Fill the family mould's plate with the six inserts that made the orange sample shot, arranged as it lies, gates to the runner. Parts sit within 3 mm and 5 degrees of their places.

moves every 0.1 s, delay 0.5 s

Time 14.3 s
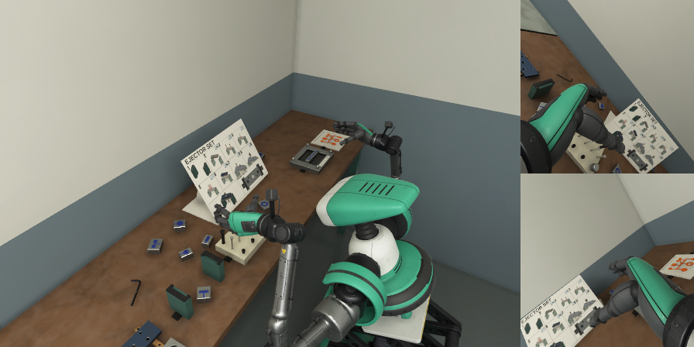C535 R583666557402518496492476597096t515488623i521606624m504606625r487607622l472604602e659744550 L485655430480521596596482523096t515512623i521394624m504394625r487393622l472396602e515713345

hold
R501498500 L501498500
R501494499e499496500 L502494499e500496501
R502490498e498492500 L502489498e502491500
R503485498501500501500e499488498 L503484498501500501500e505486497
R502483499e500485497 L502482499e506483496
R501478499e501480497 L502478500e505479498
R501475499e502476497 L501475499e504476500
R501474499e503474497 L501474499e503476501
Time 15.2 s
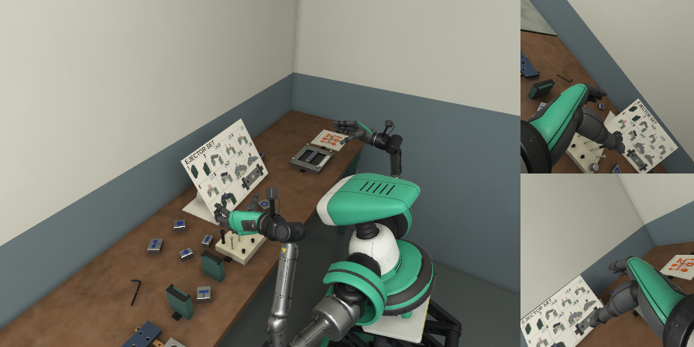C535 R583664557402518496492476597096t515488623i521606624m504606625r487607622l472604602e658742550 L485652430480520596596482523096t515512623i521394624m504394625r487393622l472396602e515711345

R501476500e503476496 L500476500e505476499
R500478501e503478495 L500478500e507476497
R500479500e503479494 L500479500e508476495
R500478500e503478495 L500477500500500501500e508476496
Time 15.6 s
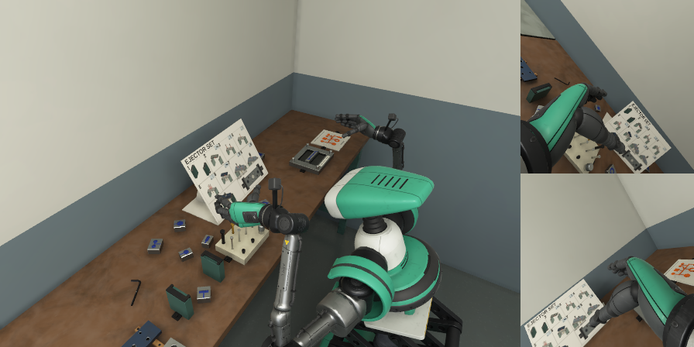C535 R584654556402517496492475596096t515488623i521606624m504606625r487607622l472604602e659733549 L486642429480519596596483523096t515512623i521394624m504394625r487393622l472396602e517702345

R500477500e503478496 L500477500e506476497
R500479500e503479495 L500480500e506478497
R500479500e503479495 L500479500e507477497
R500478500e502478495 L500478500e506476498
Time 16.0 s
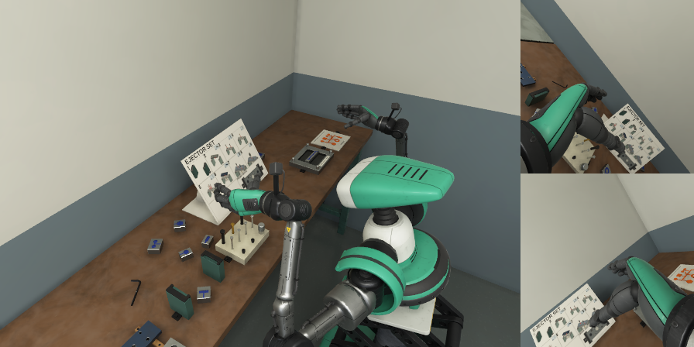C535 R584644557402518496492475597096t515488623i521606624m504606625r487607622l472604602e660723547 L486632429480520596596483523096t515512623i521394624m504394625r487393622l472396602e519692344

R500478500e502477496 L500477500e505476499
R499479500e502479496 L500479500e505477499
R499480501e502480496 L500481500e505478498
R499481500e502480496 L500481500e505479498
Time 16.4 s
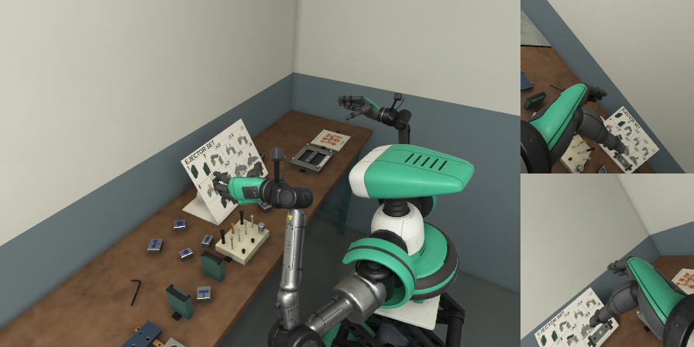C535 R584635556402517496492475596096t515488623i521606624m504606625r487607622l472604602e661714546 L486623429480519596596484523096t515512623i521394624m504394625r487393622l472396602e522682343

R500481500e502481496 L499481500e504479500
R500479500e502479497 L499479500e503479501
R500479501e501479497 L500479500e503479501
R500481501e501480496 L500481501500500499500e504479500
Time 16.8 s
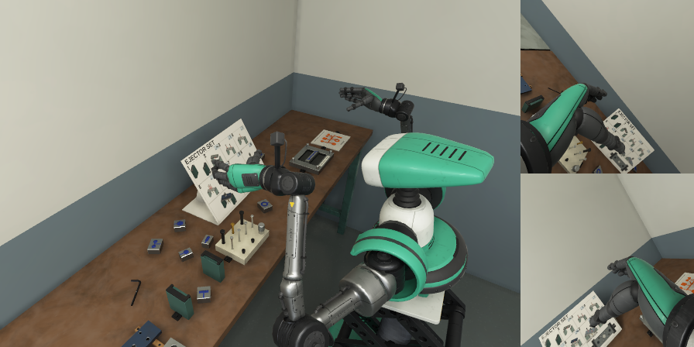C535 R584626557402517496492475596096t515488623i521606624m504606625r487607622l472604602e662704544 L486614429480519596596484523096t515512623i521394624m504394625r487393622l472396602e524672343

R499481500e501480497 L499481501e503479500
R499481500e501480498 L499481500e502480501
R500481500e500481498 L500482500e502483502
R500481500e500480498 L500481500e502482502
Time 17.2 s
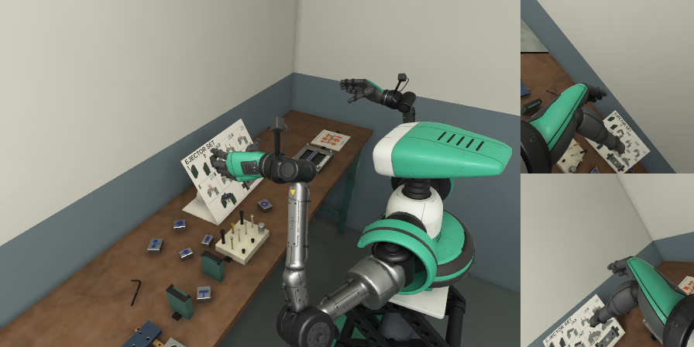C535 R584617557402517496492475597096t515488623i521606624m504606625r487607622l472604602e663696543 L486605429480519596596484523096t515512623i521394624m504394625r487393622l472396602e526664343

R500482500e500481497 L500481500e502482501
R500482500e499482497 L499483500e502482501
R499481500e499480498 L499481500e502481502
R499482500500500499500e499480498 L500481501499500500500e502481502
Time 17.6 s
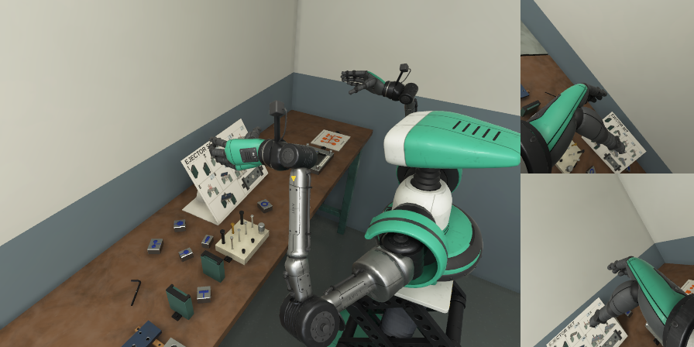C535 R584608557402517496492475597096t515488623i521606624m504606625r487607622l472604602e663688541 L486596430481520596596483523096t515512623i521394624m504394625r487393622l472396602e527656343

R499482501e498481498 L500482501e501481503
R500480501e497480498 L499481500e501482503
R499480500499500500500e497481498 L499480500e501482503
R499482500e496483496 L499483501e502482502
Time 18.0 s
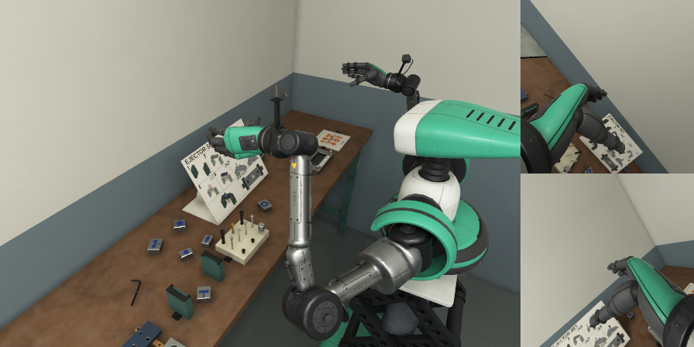C535 R583601557402517496492475597096t515488623i521606624m504606625r487607622l472604602e663680540 L485589430480520596596483523096t515512623i521394624m504394625r487393622l472396602e528648344

R499486500e496487494 L499486501e503485499
R499490500e495492496 L499490500e502490501
R499494500e495496499 L500495500e499496504
Re496499501 L500499501500500499500
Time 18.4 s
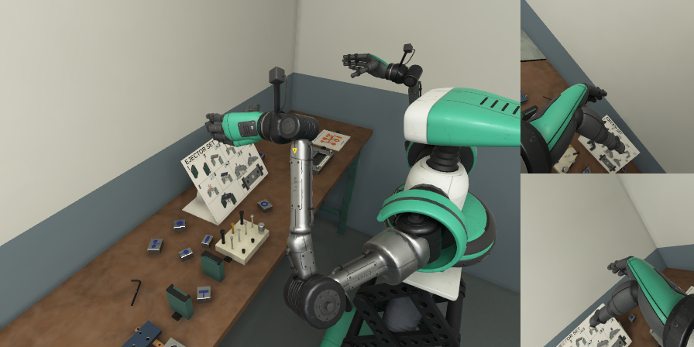C535 R583592557402518496492476597096t515488623i521606624m504606625r487607622l472604602e662671540 L485580430480520596596483523096t515512623i521394624m504394625r487393622l472396602e528640345

R500499501
hold
hold
hold
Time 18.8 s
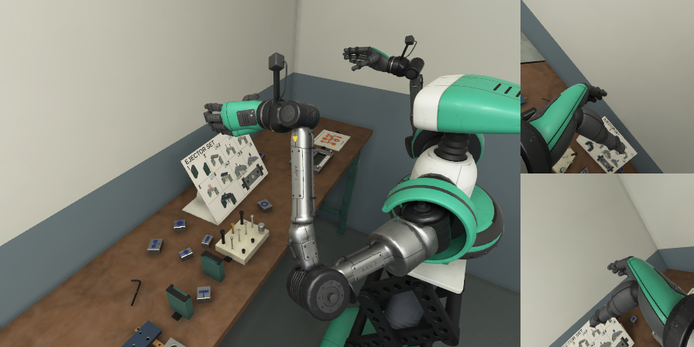C535 R583589557402518496492476597096t515488623i521606624m504606625r487607622l472604602e660668538 L485577430480521596596483523096t515512623i521394624m504394625r487393622l472396602e529636345

B501501500
B504506503
B509514506
B514523510
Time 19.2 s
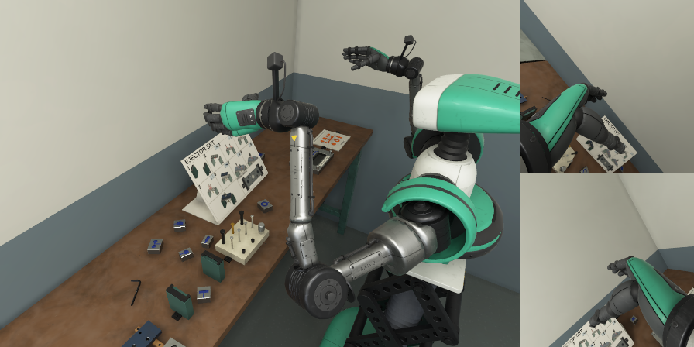C535 R583589557402518496492476597096t515488623i521606624m504606625r487607622l472604602e660668538 L485577430481521596596482523096t515512623i521394624m504394625r487393622l472396602e529636346

L493502496 B520531514
B525539518
R495499497 B529546521
B532551523
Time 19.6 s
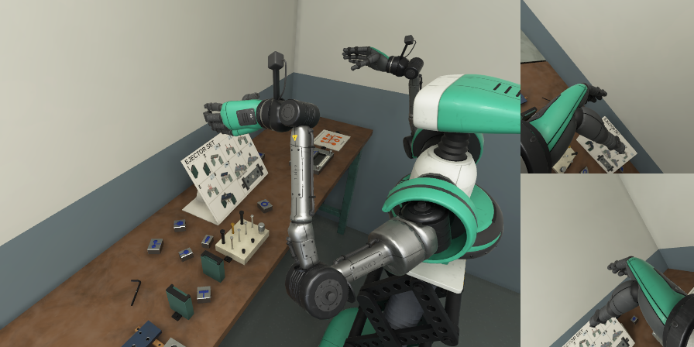C535 R581589557402518495491476597096t515488623i521606624m504606625r487607622l472604602e656668537 L484577429480521596595483524096t515512623i521394624m504394625r487393622l472396602e526636344

B534555524
B536558525
B536559526
B536558526
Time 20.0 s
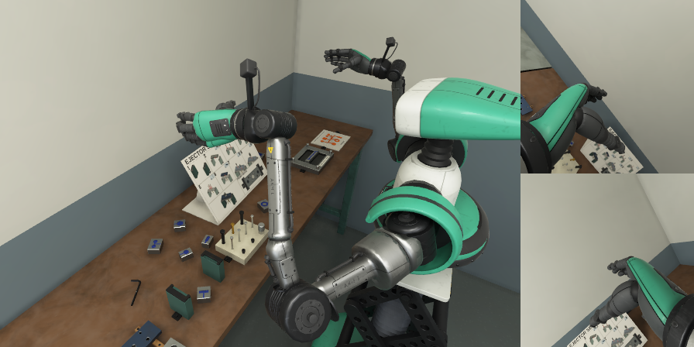C535 R556589545402518490486476596096t515488623i521606624m504606625r487607622l472604602e634668530 L466577412475521595594482529096t515512623i521394624m504394625r487393622l472396602e514636330

B535556525
B534553524
B531549522
B527543519
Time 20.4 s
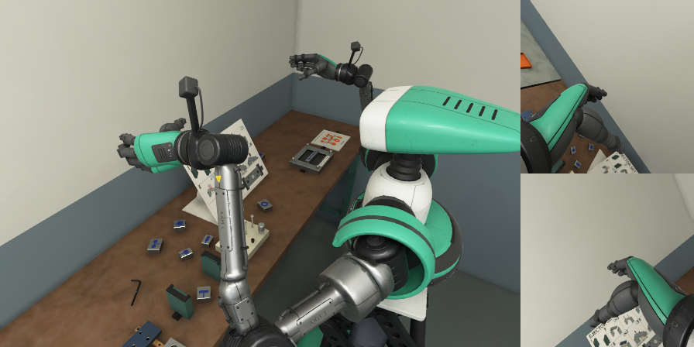C535 R518589523403518482478476595096t515488623i521606624m504606625r487607622l472604602e601668516 L439577383467521592591482537096t515512623i521394624m504394625r487393622l472396602e497636309

B522536516
R504499501500500500500 B517528513
B512519509
B507510505
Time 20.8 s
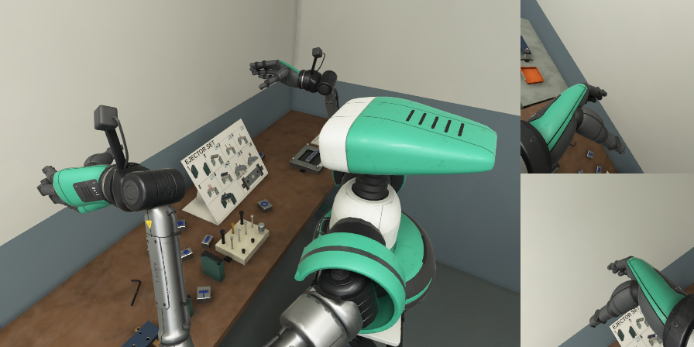C535 R491589505405518476472476593096t515488623i521606624m504606625r487607622l472604602e571668502 L421577361462521590589482542096t515512623i521394624m504394625r487393622l472396602e482636287

hold
hold
hold
hold
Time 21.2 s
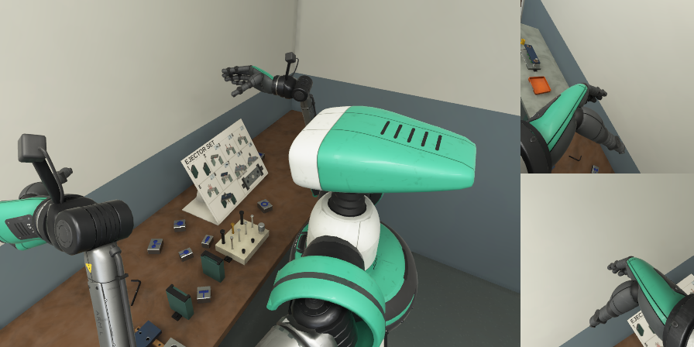C535 R475589491406519473469476592096t515488623i521606624m504606625r487607622l472604602e556668493 L410578344458520588587482546096t515512623i521394624m504394625r487393622l472396602e474636275

hold
hold
hold
hold
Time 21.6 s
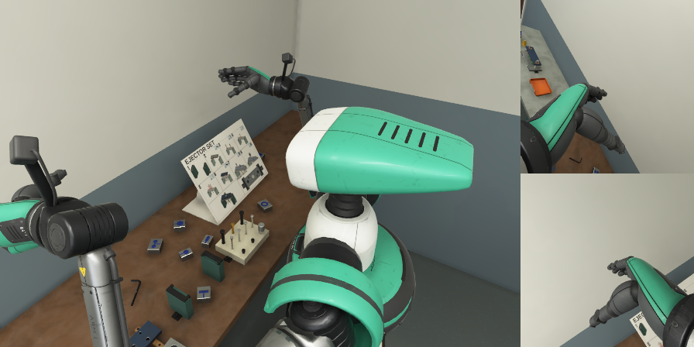C535 R475589493406518472468476592096t515488623i521606624m504606625r487607622l472604602e555668492 L411577346458521588587482546096t515512623i521394624m504394625r487393622l472396602e474636274

hold
Rm500499500
Ri498500500m500485500r500492501l500499501
Ri496500500m500453485r500462496l502480507
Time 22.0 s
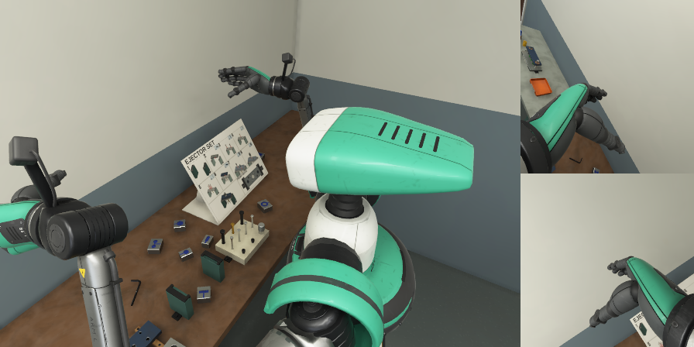C535 R475589492406519472468476592096t515488623i521606624m504606625r487607622l472604602e554668492 L410577345458520588587482546096t515512623i521394624m504394625r487393622l472396602e474636274

Ri495500500m501445465r502437471l505448498
Rm502458453r502446450l507437471
Ri498500500m502482464r502473451l505458452
Rr501495473l502486464
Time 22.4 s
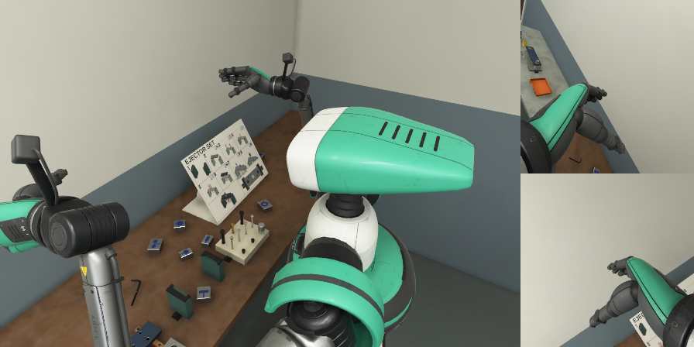C535 R475589492406518472468476592096t515488623i520606624m504597625r487601622l472603603e554668492 L411577345458521588587482546096t515512623i521394624m504394625r487393622l472396602e474636274

Rl500500482
Rr500501497l500501496
Rr500500498l500501497 Lm500501500
Rr500500499l501500498 Li498500500m500515500r500508501l500501501
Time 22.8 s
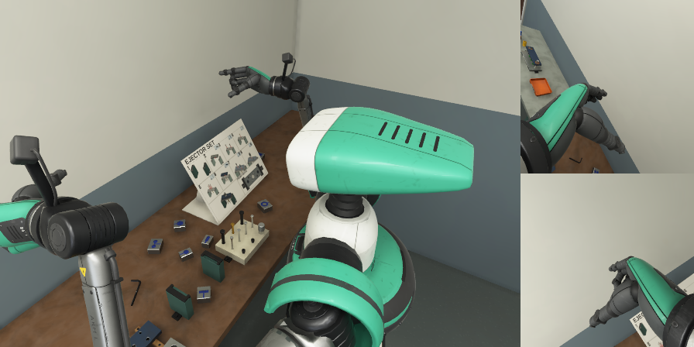C535 R475589492406518472468476592072t515488623i516604624m506545580r489540576l479538578e554668492 L411577345458521588587482546096t515512623i521394624m504394625r487393622l472396602e474636274

Rl501500498 Li496500500m500547485r500538496l502520507
Li495500500m501555465r502563471l505552498
Lm502542453r502554450l507563471
Li498500500m502518464r502527451l505542452
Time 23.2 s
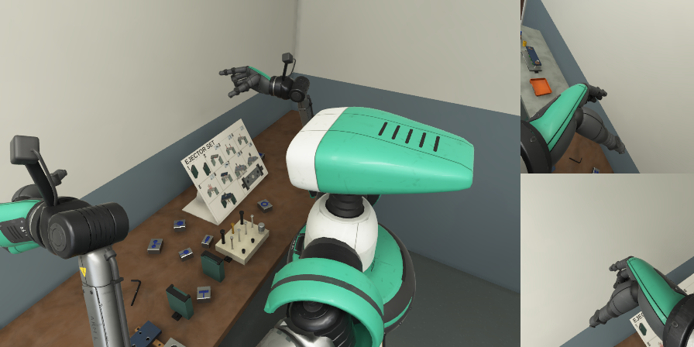C535 R475589492406518472468476592072t515488623i516605624m506543575r490540566l478539561e554668492 L411577345458521588587482546096t515512623i521394624m504395625r487393622l472396602e474636274

Lr501505473l502514464
Ll500500482
Lr501500498l500499495
R498507499500500498500t500505501i500495501 Lr500500498l500499497
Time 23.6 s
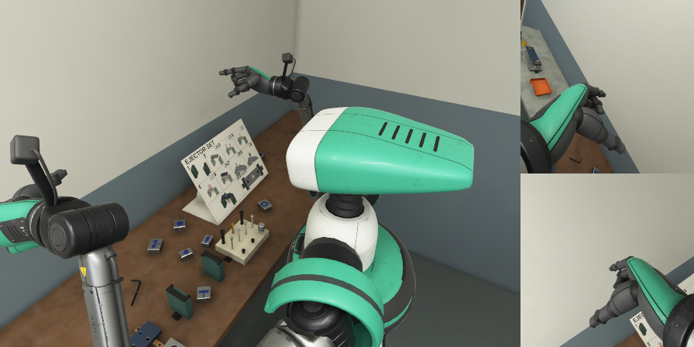C535 R475589492406518472468476592072t515488623i516605624m506543575r490540566l479539559e554668492 L411577345458521588587482546072t515512623i516396624m505454585r489459584l478457589e474636274

R493519497501501495500t500511501i500489501
R488534495502502491500t500512501i500489501 Ll501500499
R484546493503503488500t500513500i500488500
R481553492503504486500t500512500i500487500
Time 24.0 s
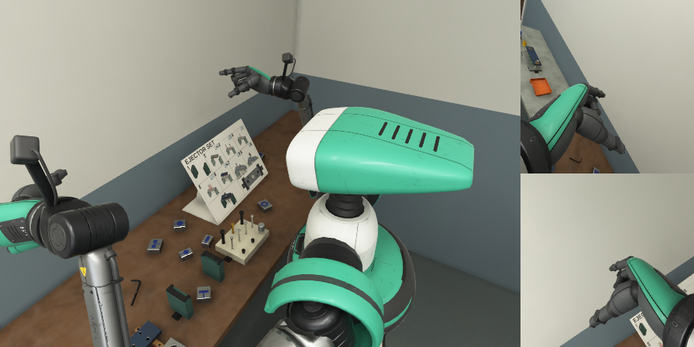C535 R475589492406518472468476592072t515488623i516605624m506543575r490540566l479539559e554668492 L411577345458521588587482546072t515512623i516395624m506457575r490460568l478462561e474636274

R480555491503504486500t500502500i500497500
R480556491503504486500t500511500i500489500m500500498r500501498l500501499e516506494
R480556491503504485500t500503500i500497500m500500499r500501500l500501500
R480556492503503485500t500504500i500496500
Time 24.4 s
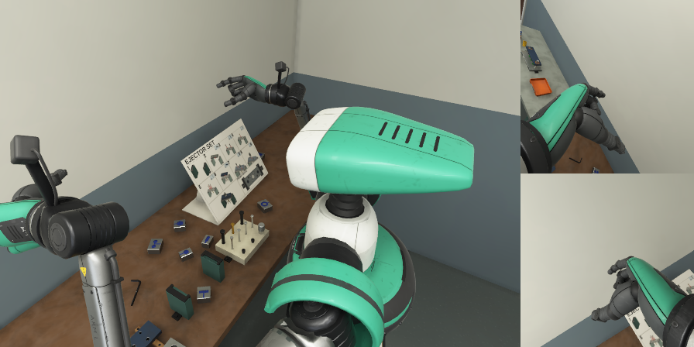C535 R471602490408530475468477592052t515501624i516592625m506543575r490540566l479539559e557672489 L411577345458521588587482546072t515512623i516395624m506457575r490460566l479461560e474636274

R480555492502503485500t500504500i500495500
R480555491502504485500t501514499i501485499m500500498r500500498l500500498
R480555491502504485500t499500500i500499500m500500501r500499500l500499500e494493506
R480556491502503485500t499497500i499506500m500500501
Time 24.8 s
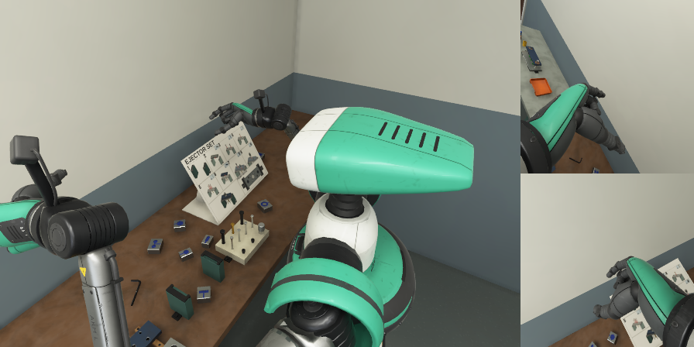C535 R462627486415549483469479593036t515511624i516581625m506544574r490540565l479539559e563675487 L411577345458521588587482546072t515512623i516395624m506457575r490460566l479461560e474636274

R480556492502503485500r500500501
R480556492501504485500t500497500
R479556491501504485500
R479556490501503485500
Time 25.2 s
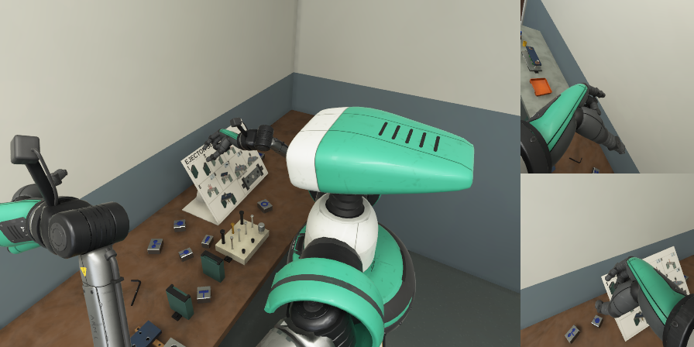C535 R453654483428569490470483594027t515517624i516574625m506543573r490540565l478539559e563674488 L411577345458521588587482546072t515512623i516395624m506457575r490460566l479461560e474636274

R479556491501503485500e473512486
R479556491500504486500e472511485
R479556492500504486500
R476554496500503485500
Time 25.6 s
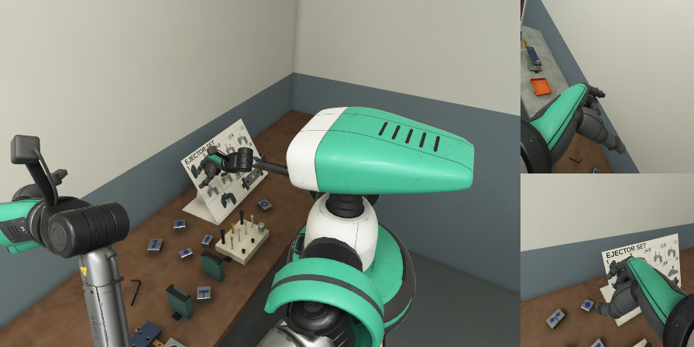C535 R445679479444583495472487595035t515512624i515581625m506543574r490540566l478539559e554677485 L411577345458521588587482546072t515512623i516395624m506457575r490460566l479461560e474636274

R471550503500503485500
R467538512500503486500
R465521521500504487500
R471510522499503489500
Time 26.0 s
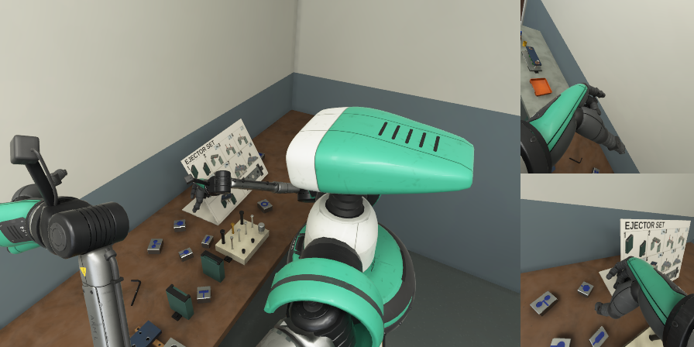C535 R438700476461592498474491596035t515512624i515581625m506543574r490540566l478539559e542682478 L411577345458521588587482546072t515512623i516395624m506457575r490460566l479461560e474636274

R482509516499502492500
R493508508500501496500
R498504503
R500500501500500500500
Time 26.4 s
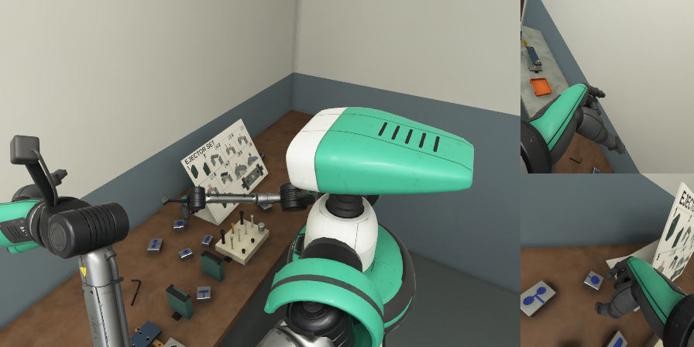C535 R424717482483599500478496598035t515512624i515581625m506543574r490540566l478539559e524681469 L411577345458521588587482546072t515512623i516395624m506457575r490460566l479461560e474636274

hold
hold
R500506502500502500500
R500512504
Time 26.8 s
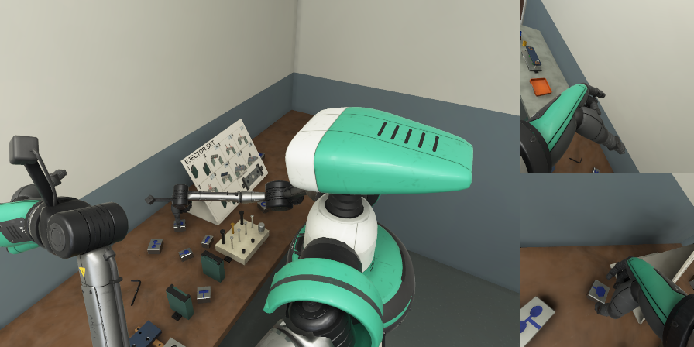C535 R421720485489599500479498598035t515512624i515581625m506543574r490540566l478539559e517678466 L411577345458521588587482546072t515512623i516395624m506457575r490460566l479461560e474636274

R499517503500502500500
R500519502500502500500
R500519501
R500517501
